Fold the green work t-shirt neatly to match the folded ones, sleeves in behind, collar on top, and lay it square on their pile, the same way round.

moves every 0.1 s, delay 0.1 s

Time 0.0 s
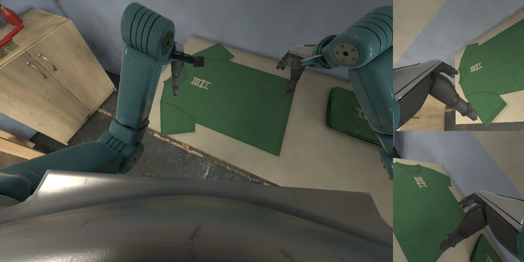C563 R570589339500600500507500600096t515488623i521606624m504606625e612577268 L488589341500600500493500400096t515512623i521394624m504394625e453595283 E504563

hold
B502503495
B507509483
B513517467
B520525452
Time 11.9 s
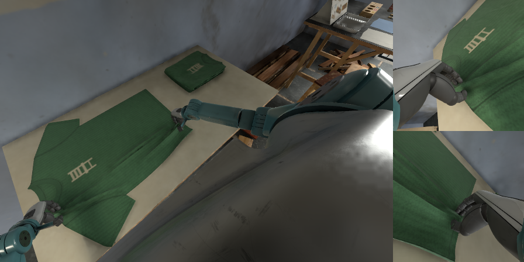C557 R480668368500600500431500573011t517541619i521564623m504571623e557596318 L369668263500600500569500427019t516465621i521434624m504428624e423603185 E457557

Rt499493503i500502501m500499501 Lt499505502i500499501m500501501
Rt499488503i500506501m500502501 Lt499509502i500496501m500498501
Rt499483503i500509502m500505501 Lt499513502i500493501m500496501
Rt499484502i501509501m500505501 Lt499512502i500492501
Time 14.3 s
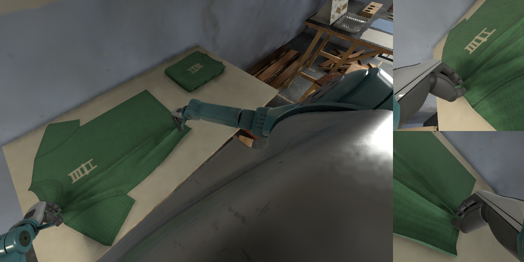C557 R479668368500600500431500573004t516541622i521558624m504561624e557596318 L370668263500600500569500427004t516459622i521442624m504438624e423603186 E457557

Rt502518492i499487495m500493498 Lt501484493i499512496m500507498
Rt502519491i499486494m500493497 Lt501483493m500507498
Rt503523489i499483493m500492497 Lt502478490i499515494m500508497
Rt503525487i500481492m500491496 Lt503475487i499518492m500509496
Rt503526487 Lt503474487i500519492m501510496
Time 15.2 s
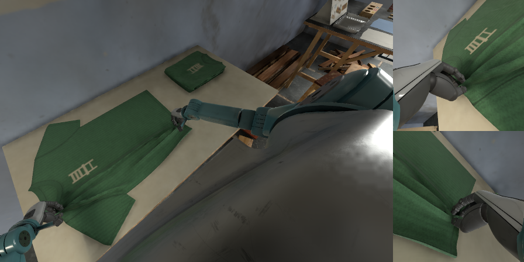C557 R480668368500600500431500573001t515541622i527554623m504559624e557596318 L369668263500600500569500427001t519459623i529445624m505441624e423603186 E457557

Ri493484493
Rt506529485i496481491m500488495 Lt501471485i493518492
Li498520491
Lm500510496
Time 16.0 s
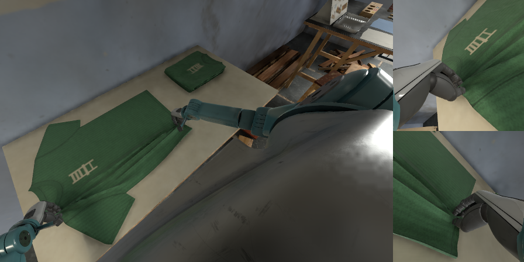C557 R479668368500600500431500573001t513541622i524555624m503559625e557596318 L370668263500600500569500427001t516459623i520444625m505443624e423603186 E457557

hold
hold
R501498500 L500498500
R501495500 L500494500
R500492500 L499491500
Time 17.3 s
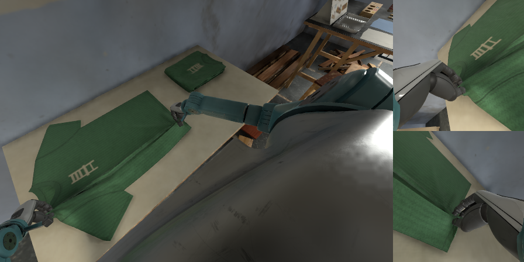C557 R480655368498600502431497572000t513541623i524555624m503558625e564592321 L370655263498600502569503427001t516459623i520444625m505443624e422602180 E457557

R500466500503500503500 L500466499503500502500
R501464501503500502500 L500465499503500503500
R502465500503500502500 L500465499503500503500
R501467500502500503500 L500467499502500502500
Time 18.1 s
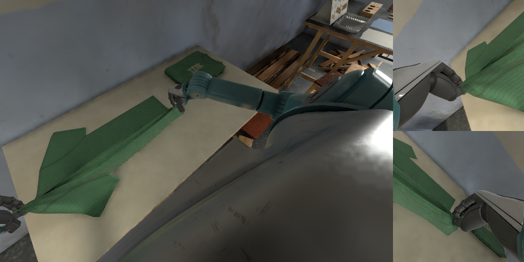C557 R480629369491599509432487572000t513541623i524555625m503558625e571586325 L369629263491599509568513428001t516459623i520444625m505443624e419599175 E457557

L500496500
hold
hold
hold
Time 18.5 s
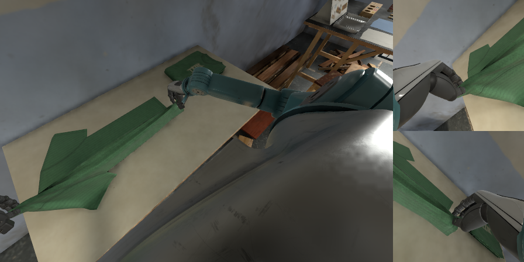C557 R480627368491599509432487572000t513541623i524555625m503558625e571585325 L369627263490599510568514428001t516459623i520444625m505443624e419599175 E457557

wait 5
E501499
E516497
E544491
E578484
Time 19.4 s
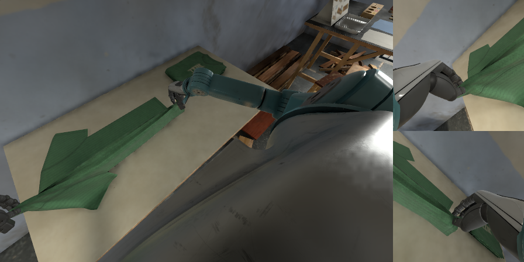C557 R485627369491599510434487574000t513541623i524555625m503558625e575586322 L370627267491599510565514426001t516459623i520444625m505443624e417599178 E459557

E605479
R500500500501500500500 E619476
E615477
E594481
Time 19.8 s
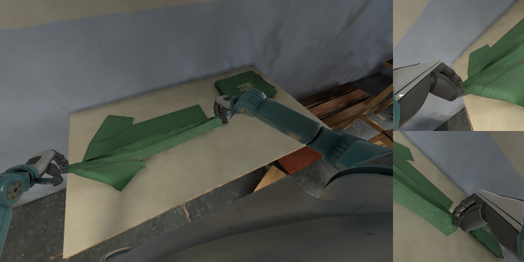C552 R546628362496599513472486595000t513541623i524555625m503558625e606587281 L398628319496599513527514405001t516459623i520444625m505443624e402601218 E485552

E559488
hold
hold
hold
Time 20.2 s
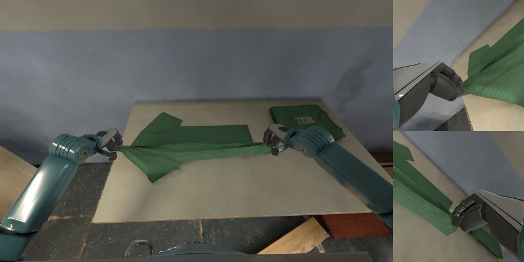C549 R578630345500599514498486599000t513541623i524555625m503558625e616588251 L424629342500599514502514401001t516459623i520444625m505443624e402602244 E500549

hold
hold
hold
R501492500502500500500 L500492500502500500500
R501484501504500500500 L499484500504500500500
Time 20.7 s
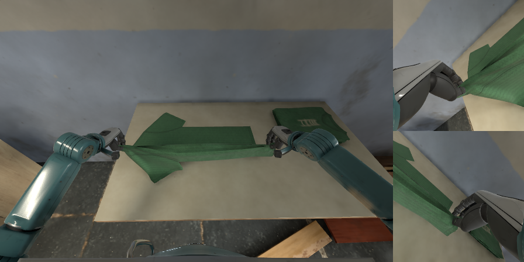C549 R579628345500599515499485599000t513541623i524555625m503558625e616588250 L425628343500599515501515401001t516459623i520444625m505443624e402602245 E500549

R501479501506500500500 L499479500505500500500
R500477501506500501500 L500478501506500500500
R500475501507500501500 L499475501507500500500
R501473501507500500500 L499473501508500500500
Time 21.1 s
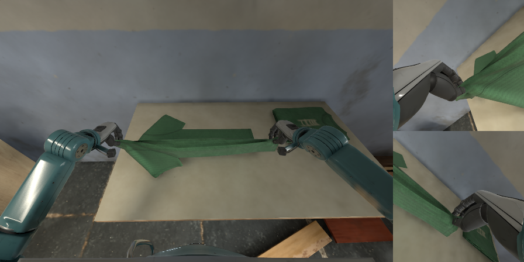C548 R579619345499597524499476597000t513542623i524555625m503559626e618586249 L425619343500597524501524403001t516459623i520443625m505443624e400601244 E500549

R501470501508500500500 L500470501508500500500
R500468501509500500500 L500468502509500500500
R500466501510500500500e508491498 L500466502509500500500
R501465501510500500500 L499465501510500500500e494496502
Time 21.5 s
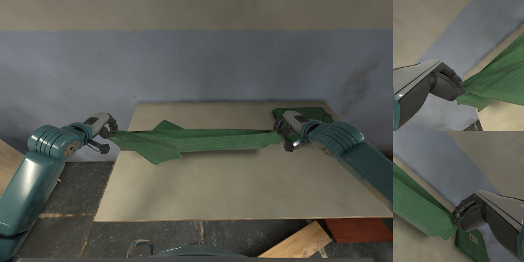C548 R579605346499593536499464593000t513542623i524556625m503559626e621583247 L425605344500593536501536407001t516459622i520443625m505443624e399600244 E500549

R501463502510500500500 L499463501510500500500e494495503
R500463502510500500500 L499463502510500500500e496495504
R501462502510500500500 L500462502511500500500e498496505
R501462502511500500500 L500462502511500500500
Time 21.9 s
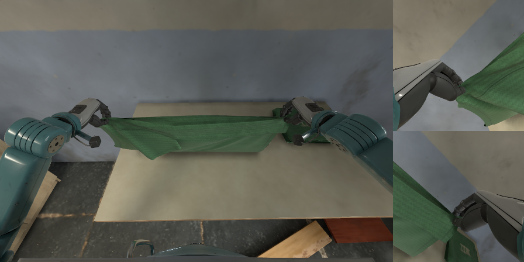C548 R579589348500587549499451587000t513542623i524556625m503559626e623580247 L425589346500587549501549413000t516459622i520443625m505443624e397598245 E500549

R501461502511500500500 L499461502511500500500
R501461502511500500500 L499461502511500500500
R501462502511500500500 L499461502511499501500
R500463502511500500500 L499463502511499501500
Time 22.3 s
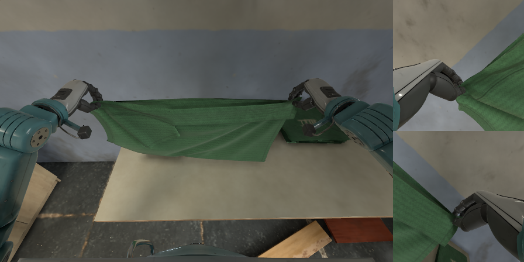C548 R579573349499578563499437578000t513542622i524556625m503559626e624578248 L425572347499578563501563422000t516458622i520443625m505443624e396596249 E500549

R501463502510500501500 L500464502510500500500
R501464502510500501500 L500465502510500500500
R501466502510500500500 L499466502510500500500
R500469501509500500500 L499468502509500500500
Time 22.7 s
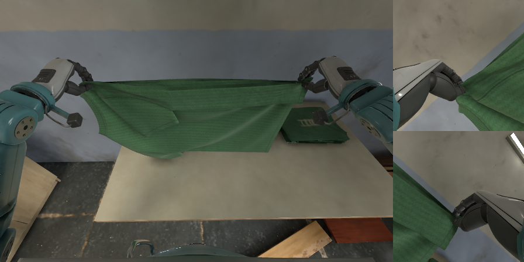C548 R580557350499568573499427568000t513543622i524556625m503559626e624577251 L424557348499568573501573432000t516458622i520443625m505443625e396594254 E500549

R500470501509500500500 L499470501508500500500
R500472502508500500500 L500472501508500500500
R500474502507500500500 L500474502508500500500
R501477501507500500500 L500477502507500500500
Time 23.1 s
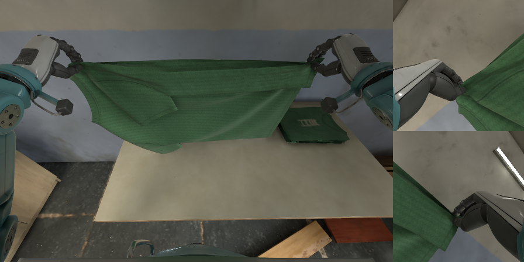C548 R580545351499559581500419559000t513543622i524556625m503559626e624576254 L424545349499559581501581441000t516458622i520443625m505443625e396592260 E500549

R501480501506500500500m502485493e501496504 L499479501506500500500
R501482501505500500500e502496504 L499482501505500500500
R500489501503500500500i496478489 L499489500
L500497500
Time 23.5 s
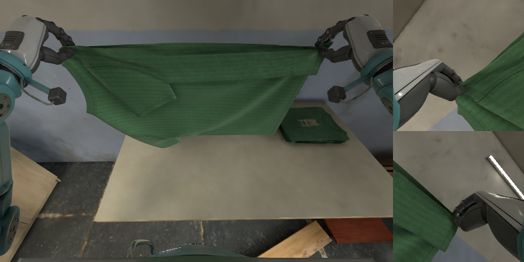C548 R580537352499553585499415553000t513543622i523556625m504560627e624575256 L424537350499554584501584446000t516458622i520443625m505443625e396590263 E500549

R500500500 L500500500501500500500
Ri499477489
hold
hold
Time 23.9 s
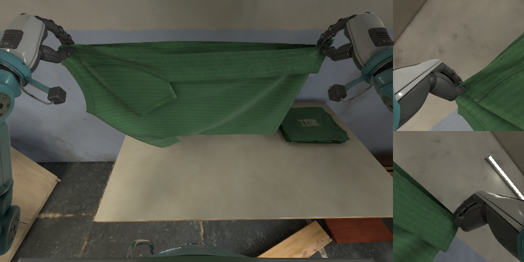C548 R580537352499553585500415553000t512543622i522557625m504559627e624575257 L424537350499553585501585447000t516458622i520443625m505443625e396591262 E500549

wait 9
B499500500
B491500500
B478500500
B464500500
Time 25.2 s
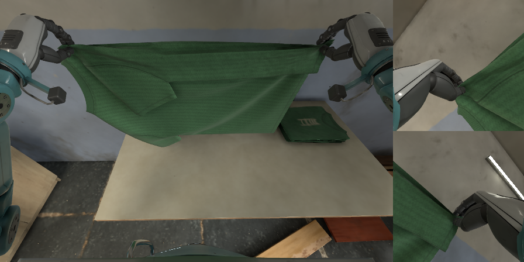C549 R580538352499554584500416554000t513543622i522557625m504559627e624575255 L424538350499553585501585447000t516458622i520443625m505443625e396590261 E500549

B453500500
B445500500
B441500500
B442500500
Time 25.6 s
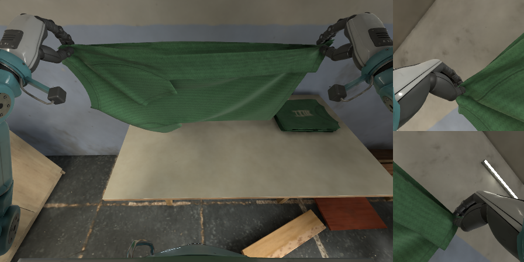C549 R580537352499553585500415553000t513543622i522557625m504559627e624575256 L424537350499553585501585447000t516458622i520443625m505443625e396591262 E500549

B446500501
B454500501
B465500500
B479500500
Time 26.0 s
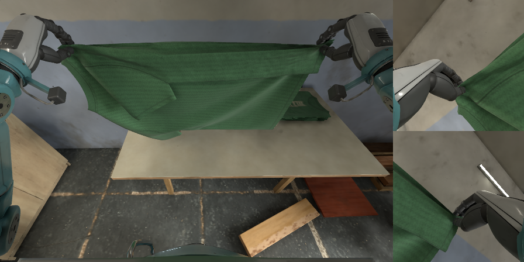C548 R580537352499553585500415553000t513543622i522557625m504559627e624575259 L424537350499553585501585447000t516458622i520443625m505443625e396591265 E500549

hold
hold
hold
hold
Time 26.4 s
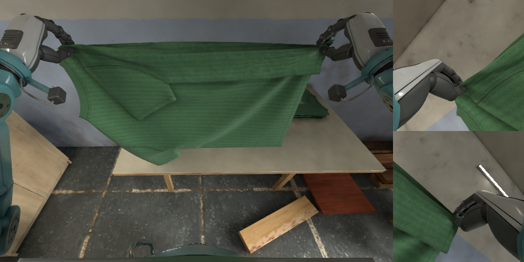C549 R580537352499554584500416554000t513543622i522557625m504559627e624575256 L424538350499553585501585447000t516458622i520443625m505443625e396590262 E500549

hold
hold
hold
hold
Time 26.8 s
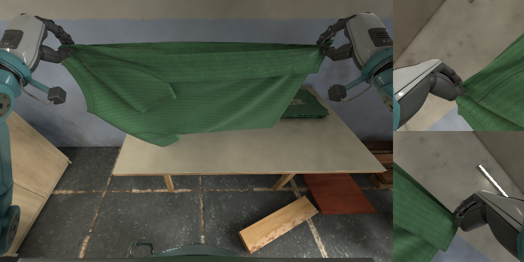C549 R580537352499553585500415553000t513543622i522557625m504559627e624575256 L424537350499553585501585447000t516458622i520443625m505443625e396591262 E500549

hold
hold
R500500500 L500500500
hold
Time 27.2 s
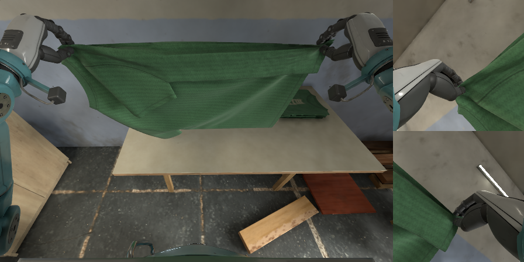C548 R580537352499553585500415553000t513543622i522557625m504559627e624575256 L424537350499553585501585447000t516458622i520443625m505443625e396591262 E500549

hold
hold
hold
hold
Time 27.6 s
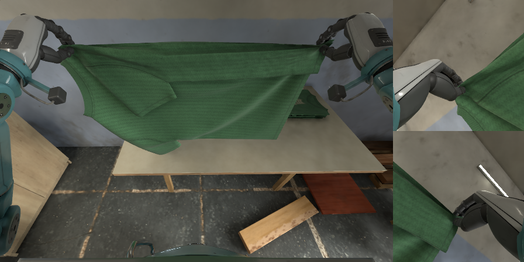C548 R580537352499553585500415553000t513543622i522557625m504559627e624575257 L424537350499553585501585447000t516458622i520443625m505443625e396591262 E500549

hold
hold
hold
hold
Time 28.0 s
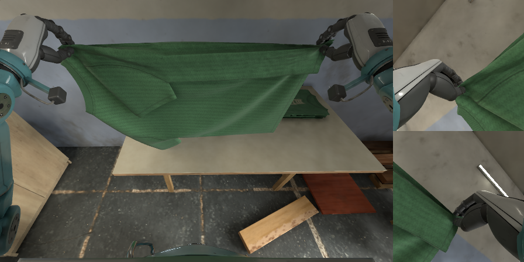C548 R580537352499553585500415553000t513543622i522557625m504559627e624575257 L424537350499553585501585447000t516458622i520443625m505443625e396591262 E500549

hold
hold
hold
hold
